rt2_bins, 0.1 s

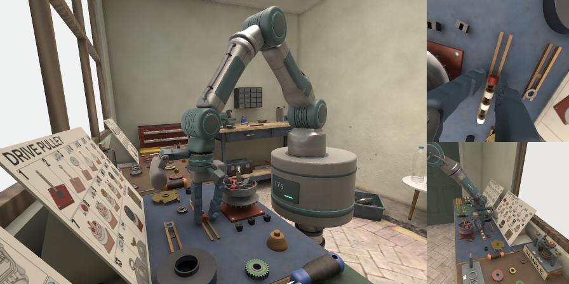R 601 135 18, 6 -1 -100, 99 -11 6, 25. Base. Camera 789 606 300, -44 -88 -16, -89 46 -5

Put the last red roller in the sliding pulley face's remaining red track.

0 128 128 128 128 128 128 225 128 128 128
